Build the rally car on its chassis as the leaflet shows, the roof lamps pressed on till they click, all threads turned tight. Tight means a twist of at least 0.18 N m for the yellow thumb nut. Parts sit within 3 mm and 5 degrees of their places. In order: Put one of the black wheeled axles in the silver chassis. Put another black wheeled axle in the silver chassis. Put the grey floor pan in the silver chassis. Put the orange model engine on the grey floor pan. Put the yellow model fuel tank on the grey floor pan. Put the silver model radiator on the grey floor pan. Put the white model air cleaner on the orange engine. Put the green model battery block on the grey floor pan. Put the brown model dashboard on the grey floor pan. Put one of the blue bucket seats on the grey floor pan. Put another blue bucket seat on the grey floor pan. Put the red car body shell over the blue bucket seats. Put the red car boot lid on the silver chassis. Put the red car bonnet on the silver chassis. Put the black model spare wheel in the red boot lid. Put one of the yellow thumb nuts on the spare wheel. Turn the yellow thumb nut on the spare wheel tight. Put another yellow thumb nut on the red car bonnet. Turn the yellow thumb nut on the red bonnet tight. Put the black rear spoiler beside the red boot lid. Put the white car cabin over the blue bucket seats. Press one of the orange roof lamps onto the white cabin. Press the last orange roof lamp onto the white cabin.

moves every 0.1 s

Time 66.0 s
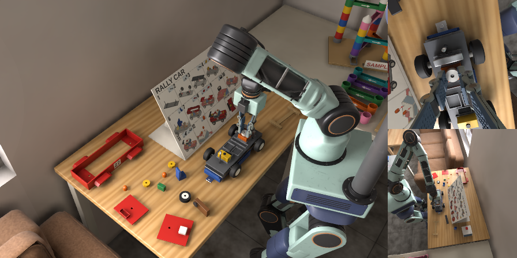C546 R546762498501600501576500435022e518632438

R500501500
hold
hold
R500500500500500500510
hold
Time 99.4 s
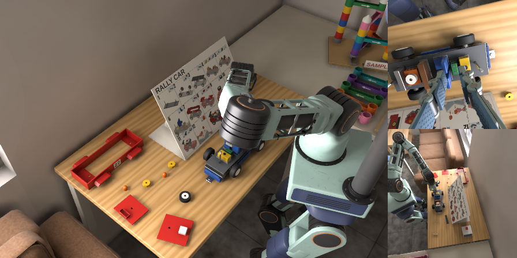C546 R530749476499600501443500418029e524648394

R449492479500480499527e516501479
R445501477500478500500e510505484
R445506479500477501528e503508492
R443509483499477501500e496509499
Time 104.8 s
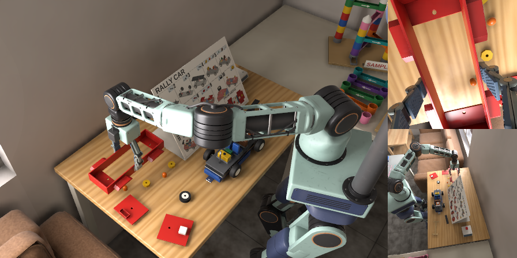C546 R444761465499600501576502435091e508668412

R547482469500500498500e527473455
R547482469e530474459
R548482471e532475463
R550482473e535474466
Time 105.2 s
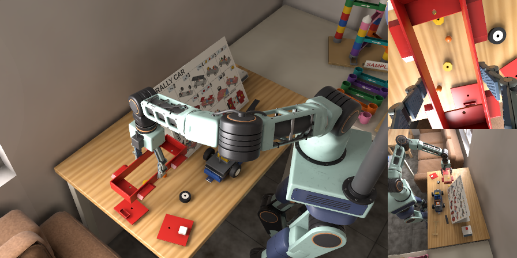C546 R465753451499600501576501435091e521656392

R552481478e537474470
R553482485e536475476
R553483494e534475483
R555484501e532476488
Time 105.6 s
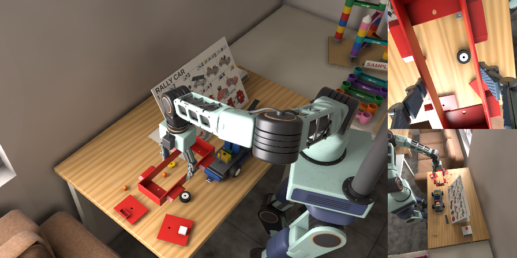C546 R488746445499600501576501435091e537644381

R554488512e523479496
R552493523e512482503
R546497533
R542498540
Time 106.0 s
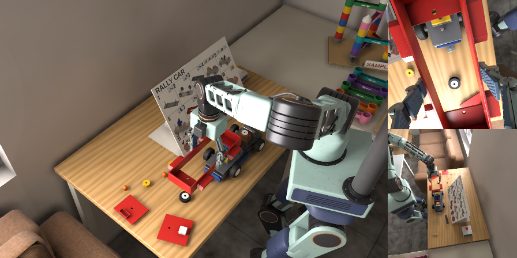C546 R510744455499600500576500435091e544636382

R539498545
R537498546e478491530
R535499547e476493534
R533500544e476493538
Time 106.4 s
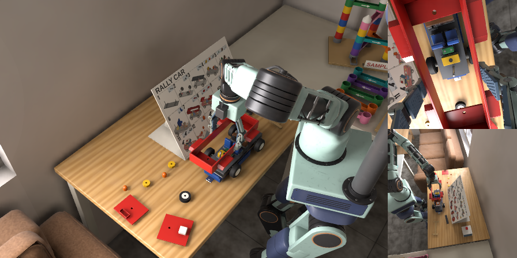C546 R527743474500600500576500435091e535630396

R529503539e478495538
R523506531e481498533
R515508521e486502524
R509508512e490503515
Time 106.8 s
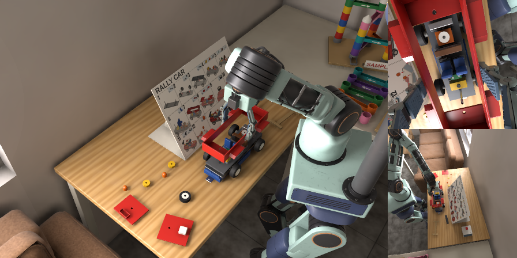C546 R536746486500600500576500435091e527628412

R504505504501500500500
hold
hold
hold
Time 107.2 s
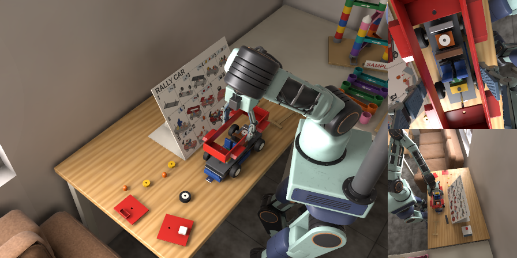C546 R537747486500600501576501435091e526629413

R499504501
R499509501
R499510500
R500509500
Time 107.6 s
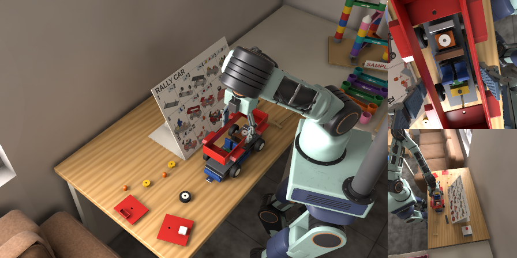C546 R537751486500600501576500435091e524630415

R500509500
R500511500
R500515500
R500519500
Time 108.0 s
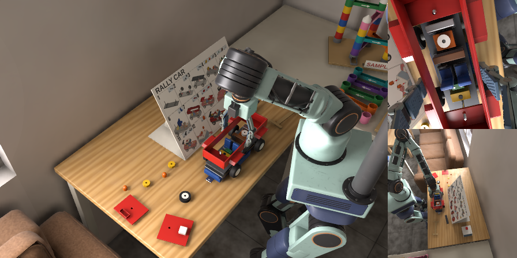C546 R537757486500600501576500435091e521633417

R500521500
R500521500e487516508
R500516500
R500510500
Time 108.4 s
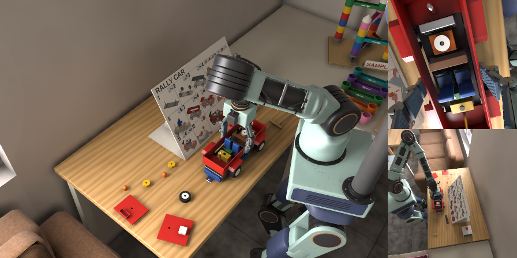C546 R537765486500600501576500435091e516639421

hold
R500501500
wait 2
R500500500500500500510
R500500500500500500509
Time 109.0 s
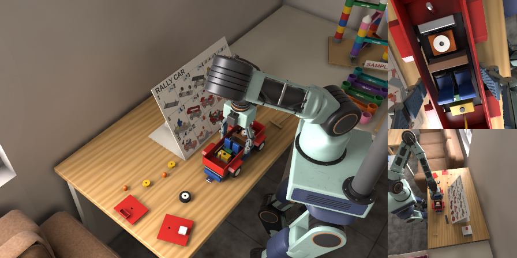C546 R537766486500600501576500435093e516640421

hold
hold
R500495500
R500487500
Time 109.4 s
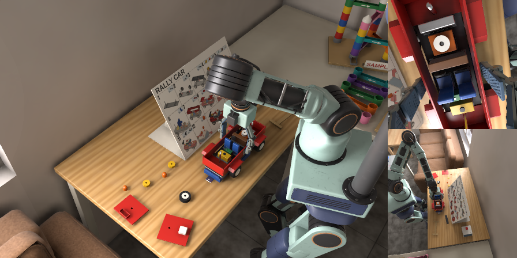C546 R537765487500600501576500435100e516639421

R500478500
R500472500e516482488
R495472496500500500496e518485481
R485475490e519489474
